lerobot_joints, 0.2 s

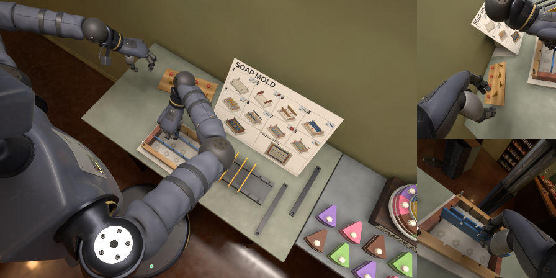R joints 66 -4 -98 63 -78 98 54, 381 48 104, -2 -2 -100, -96 -27 3, 0, tips 15 38 124, 24 53 125, 6 52 125, -10 43 56, -22 42 51. L joints 41 82 -62 123 62 -40 17, 441 301 202, 0 0 -100, -87 50 0, 37, tips 15 -21 125, 23 -72 126, 6 -73 125, -10 -40 66, -21 -39 60. Torso joints 880. Base. Camera 200 -334 1054, 25 28 -93, 75 -66 1
{"right_j1.pos": 66.3, "right_j2.pos": -4.3, "right_j3.pos": -98.0, "right_j4.pos": 62.7, "right_j5.pos": -78.1, "right_j6.pos": 97.7, "right_j7.pos": 53.9, "right_grip.pos": 0, "right_thumb_x.pos": 14.7, "right_thumb_y.pos": 37.6, "right_thumb_z.pos": 123.6, "right_index_x.pos": 23.8, "right_index_y.pos": 53.0, "right_index_z.pos": 124.8, "right_middle_x.pos": 6.1, "right_middle_y.pos": 51.7, "right_middle_z.pos": 125.2, "right_ring_x.pos": -10.3, "right_ring_y.pos": 42.9, "right_ring_z.pos": 56.1, "right_little_x.pos": -21.9, "right_little_y.pos": 41.7, "right_little_z.pos": 50.7, "left_j1.pos": 40.8, "left_j2.pos": 81.7, "left_j3.pos": -62.2, "left_j4.pos": 122.7, "left_j5.pos": 62.2, "left_j6.pos": -39.9, "left_j7.pos": 17.2, "left_grip.pos": 38, "left_thumb_x.pos": 15.2, "left_thumb_y.pos": -20.8, "left_thumb_z.pos": 124.9, "left_index_x.pos": 23.5, "left_index_y.pos": -72.1, "left_index_z.pos": 125.7, "left_middle_x.pos": 6.2, "left_middle_y.pos": -72.6, "left_middle_z.pos": 125.4, "left_ring_x.pos": -9.5, "left_ring_y.pos": -39.9, "left_ring_z.pos": 66.2, "left_little_x.pos": -20.9, "left_little_y.pos": -39.4, "left_little_z.pos": 59.7, "t1.pos": 880.4, "forward.pos": 0.0, "left.pos": 0.0, "turn_left.pos": 0.0}

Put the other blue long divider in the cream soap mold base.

{"right_j1.pos": 66.0, "right_j2.pos": -5.7, "right_j3.pos": -98.8, "right_j4.pos": 60.7, "right_j5.pos": -78.1, "right_j6.pos": 99.1, "right_j7.pos": 52.5, "right_grip.pos": 0, "right_thumb_x.pos": 14.2, "right_thumb_y.pos": 46.5, "right_thumb_z.pos": 120.6, "right_index_x.pos": 22.9, "right_index_y.pos": 49.1, "right_index_z.pos": 123.4, "right_middle_x.pos": 5.6, "right_middle_y.pos": 46.1, "right_middle_z.pos": 122.5, "right_ring_x.pos": -10.6, "right_ring_y.pos": 42.4, "right_ring_z.pos": 55.9, "right_little_x.pos": -21.2, "right_little_y.pos": 41.0, "right_little_z.pos": 51.4, "left_j1.pos": 40.9, "left_j2.pos": 81.7, "left_j3.pos": -62.2, "left_j4.pos": 122.7, "left_j5.pos": 62.1, "left_j6.pos": -40.0, "left_j7.pos": 17.3, "left_grip.pos": 38, "left_thumb_x.pos": 15.4, "left_thumb_y.pos": -21.0, "left_thumb_z.pos": 124.9, "left_index_x.pos": 23.4, "left_index_y.pos": -72.0, "left_index_z.pos": 125.7, "left_middle_x.pos": 6.2, "left_middle_y.pos": -72.6, "left_middle_z.pos": 125.4, "left_ring_x.pos": -9.6, "left_ring_y.pos": -39.9, "left_ring_z.pos": 66.2, "left_little_x.pos": -21.5, "left_little_y.pos": -39.4, "left_little_z.pos": 59.0, "t1.pos": 880.4, "forward.pos": 0.0, "left.pos": 0.0, "turn_left.pos": 0.0}
